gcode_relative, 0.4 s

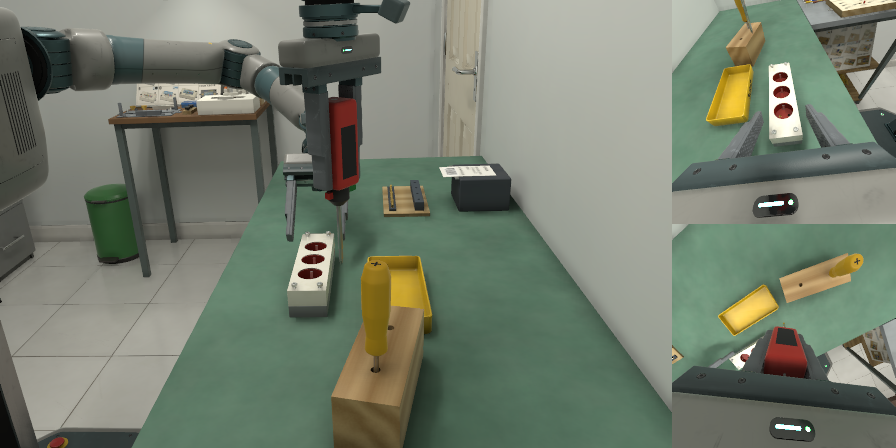R 654 -148 238, 0 0 -100, -63 -77 0, 42. L 597 83 62, 0 -82 -58, -100 0 1, 80. Base. Camera 698 -825 443, -7 93 -37, 100 5 -4

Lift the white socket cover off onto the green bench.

T1 G91 G1 X15.4 Y-24.5 Z0.0 A0.1 B-0.2 C-16.2 S31.6
T2 G91 G1 X0.4 Y-22.2 Z7.1 A15.7 B0.2 C-0.1 S79.9
